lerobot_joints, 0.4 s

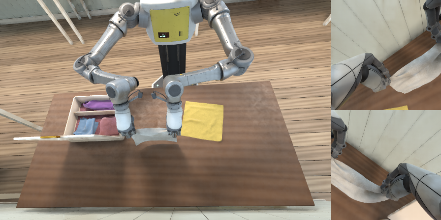R joints 64 51 -49 105 51 -86 59, 729 -209 249, -1 0 -100, 100 0 -1, 0, tips 18 49 132, 25 58 135, 7 60 135, -11 54 131. L joints 82 31 -70 93 51 -84 80, 729 -15 236, -1 0 -100, -100 0 1, 0, tips 18 -48 132, 25 -62 135, 6 -61 134, -11 -57 131. Torso joints 712. Base. Camera 997 13 999, -44 -7 -89, 1 100 -9
{"right_j1.pos": 63.6, "right_j2.pos": 51.2, "right_j3.pos": -48.9, "right_j4.pos": 104.6, "right_j5.pos": 50.6, "right_j6.pos": -85.6, "right_j7.pos": 59.2, "right_grip.pos": 0, "right_thumb_x.pos": 18.5, "right_thumb_y.pos": 49.0, "right_thumb_z.pos": 132.1, "right_index_x.pos": 25.1, "right_index_y.pos": 57.6, "right_index_z.pos": 135.2, "right_middle_x.pos": 6.6, "right_middle_y.pos": 59.9, "right_middle_z.pos": 135.3, "right_ring_x.pos": -11.2, "right_ring_y.pos": 54.1, "right_ring_z.pos": 131.4, "left_j1.pos": 82.1, "left_j2.pos": 31.0, "left_j3.pos": -70.1, "left_j4.pos": 93.5, "left_j5.pos": 50.9, "left_j6.pos": -84.0, "left_j7.pos": 79.5, "left_grip.pos": 0, "left_thumb_x.pos": 18.3, "left_thumb_y.pos": -47.6, "left_thumb_z.pos": 131.5, "left_index_x.pos": 24.7, "left_index_y.pos": -62.4, "left_index_z.pos": 135.3, "left_middle_x.pos": 6.5, "left_middle_y.pos": -61.0, "left_middle_z.pos": 134.2, "left_ring_x.pos": -10.9, "left_ring_y.pos": -57.0, "left_ring_z.pos": 131.2, "t1.pos": 711.7, "forward.pos": 0.0, "left.pos": 0.0, "turn_left.pos": 0.0}

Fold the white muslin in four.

{"right_j1.pos": 59.8, "right_j2.pos": 52.5, "right_j3.pos": -49.3, "right_j4.pos": 109.7, "right_j5.pos": 47.9, "right_j6.pos": -84.9, "right_j7.pos": 61.8, "right_grip.pos": 0, "right_thumb_x.pos": 19.5, "right_thumb_y.pos": 63.2, "right_thumb_z.pos": 126.1, "right_index_x.pos": 22.8, "right_index_y.pos": 47.0, "right_index_z.pos": 130.9, "right_middle_x.pos": 6.4, "right_middle_y.pos": 53.0, "right_middle_z.pos": 132.2, "right_ring_x.pos": -11.2, "right_ring_y.pos": 54.0, "right_ring_z.pos": 131.4, "left_j1.pos": 79.3, "left_j2.pos": 31.6, "left_j3.pos": -71.1, "left_j4.pos": 98.2, "left_j5.pos": 48.0, "left_j6.pos": -85.1, "left_j7.pos": 82.9, "left_grip.pos": 0, "left_thumb_x.pos": 19.3, "left_thumb_y.pos": -59.6, "left_thumb_z.pos": 126.6, "left_index_x.pos": 22.8, "left_index_y.pos": -50.6, "left_index_z.pos": 130.9, "left_middle_x.pos": 6.1, "left_middle_y.pos": -57.8, "left_middle_z.pos": 133.1, "left_ring_x.pos": -10.9, "left_ring_y.pos": -57.0, "left_ring_z.pos": 131.2, "t1.pos": 714.1, "forward.pos": 0.0, "left.pos": -0.1, "turn_left.pos": 0.0}
